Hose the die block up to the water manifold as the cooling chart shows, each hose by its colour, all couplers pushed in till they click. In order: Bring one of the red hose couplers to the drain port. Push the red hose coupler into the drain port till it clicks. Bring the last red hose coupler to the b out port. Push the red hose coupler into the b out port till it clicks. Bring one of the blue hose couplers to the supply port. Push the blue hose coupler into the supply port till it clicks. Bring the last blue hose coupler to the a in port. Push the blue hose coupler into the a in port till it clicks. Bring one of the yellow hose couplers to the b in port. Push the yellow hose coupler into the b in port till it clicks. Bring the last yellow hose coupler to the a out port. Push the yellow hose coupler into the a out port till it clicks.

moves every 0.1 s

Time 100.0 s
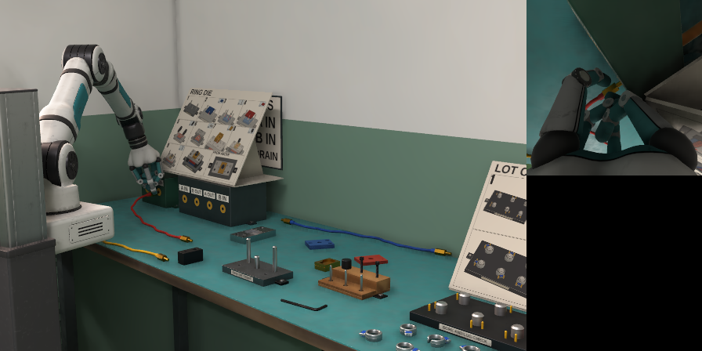C510 R406613848525596512570490430020t500478643i478507585m493498630r485520646l514506610e380508750

R500503495502493498500t500501499
R495506490504486495500
R492508487505484494500
R490506487505485495500
R492503491503491497500t500501499
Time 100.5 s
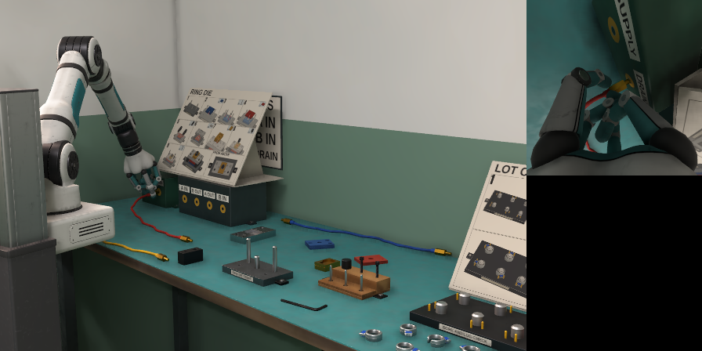C510 R404616845529592524582488445017t500480642i478507585m497498631r485520646l514506610e377502744

Rt500502499
hold
R501499499500500500500
Rt500500501
hold
Rt500499501
Rt500498502
Rr500499500
Rt500498502
hold
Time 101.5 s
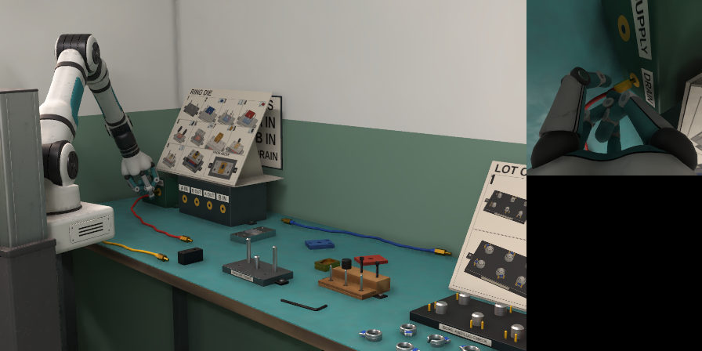C510 R403616844530592526584488447017t500478645i478507585m497498631r485520646l514506610e377501743

Rt500499501
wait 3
Rt500506500r504495500
Rt500514499r506493499
Rt500523488r510487492
Rt500527476r510487491
Rt500526474r509487490
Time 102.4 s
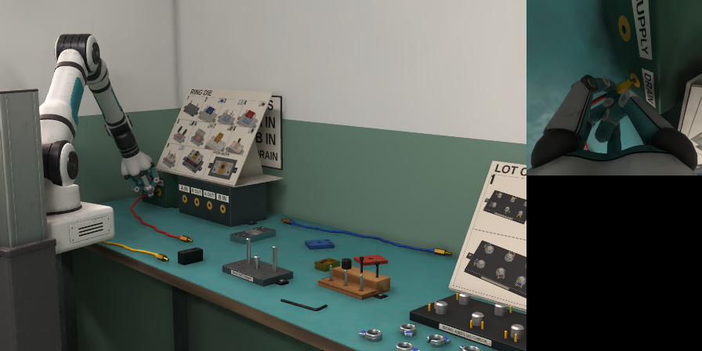C510 R403616844530592526584488447002t500491642i478507585m496498630r492512643l514506610e377501743

Rt500524479r508487490
Rt500523481
Rr507486490
hold
hold
R500498501r507485489
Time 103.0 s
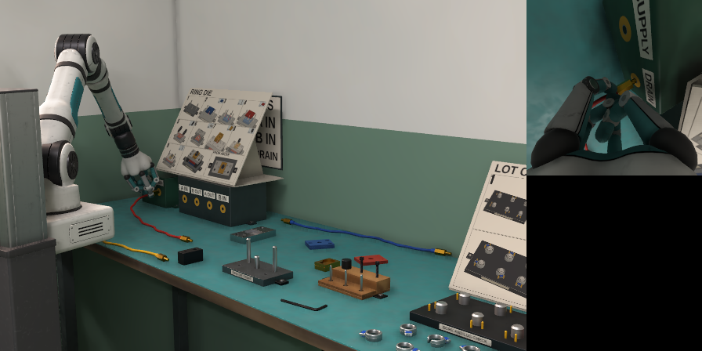C510 R403616844530592526584488447002t500494641i478507585m495500630r493513643l514506610e377501743

R499497504
R501497505
R503497505
hold
R503498501
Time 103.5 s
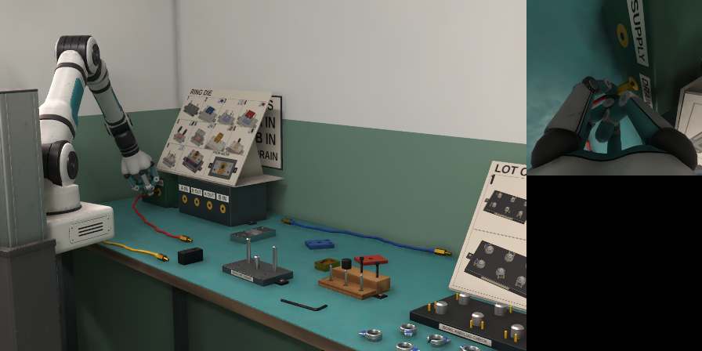C510 R402616846530592526584488447002t500495640i478507585m494501630r491514644l514506610e377502744

hold
hold
R504498502
R505497503
R506497503
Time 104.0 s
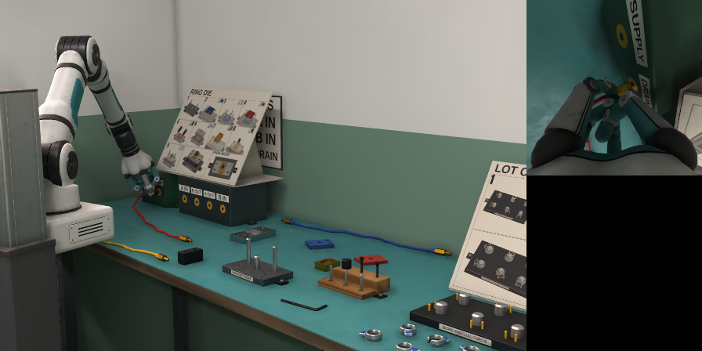C510 R403616846530592525584488447002t500495640i478507585m494501629r491513643l514506610e377503745

R507497504
R508498505
R509498505
R509498505
hold
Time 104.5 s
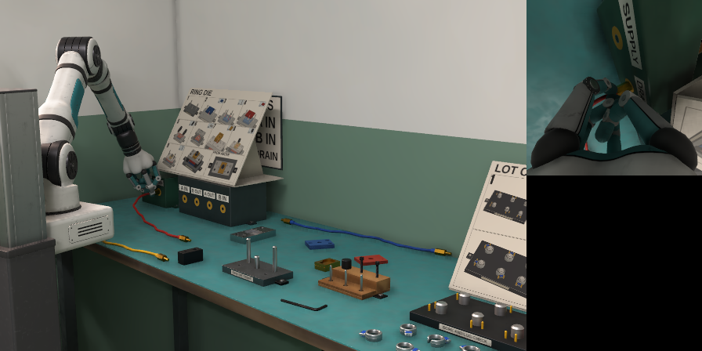C510 R404615847529592525584488447002t500495640i478507585m494501630r490513644l514506610e377503745

hold
R502498500
R499498497
R497499495
R495499494
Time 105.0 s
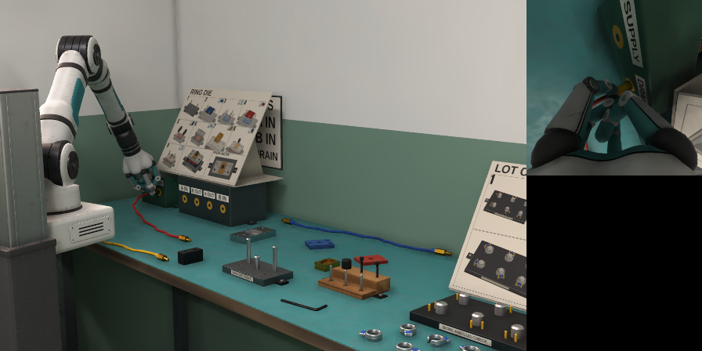C510 R403615846530592526584488447002t500496640i478507585m493501630r492514644l514506610e377502744

hold
R497498495
hold
hold
R498499497t500506492r498501498
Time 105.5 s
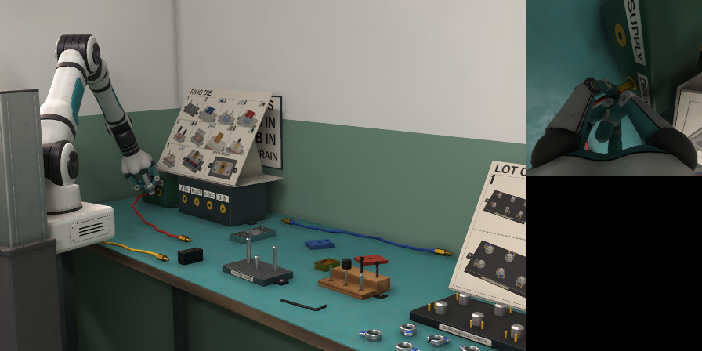C510 R403615846530592526584488447002t500496640i478507585m493501630r494515643l514506610e377502744

Rt500487503r493505499
Rt500487503r491503499
Rt500487502r489504501
Rt500498499r494506504
Rt500503497r498504504
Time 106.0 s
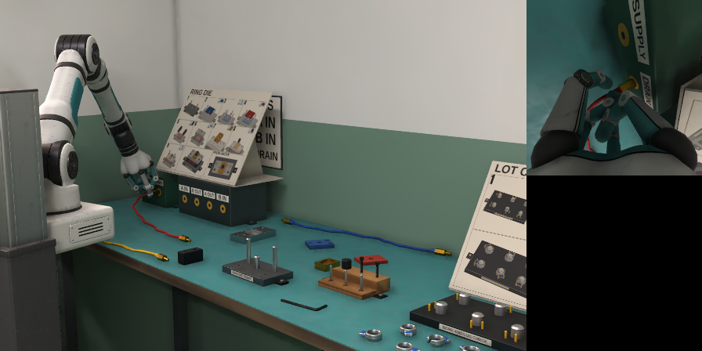C510 R402615845530592526584488447015t500482642i478507585m497498631r483519643l514506610e376502744

Rr501502503
hold
Rt500502499
hold
Rt500501500
hold
R500497498r500500501
R498487495t500500501
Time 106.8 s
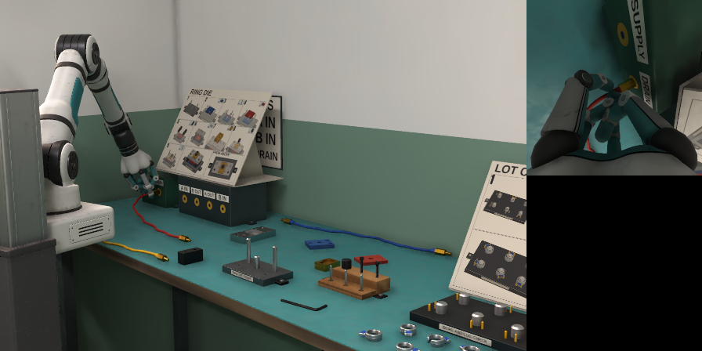C510 R402615845530592526584488447014t500486640i478507585m497499631r484521647l514506610e376502744

R498476490500501500500
R501470477499507501500t500500501
R507472463498513502500t500499501
R514481452498519503500t500499502
R520492446497523504500t500498502
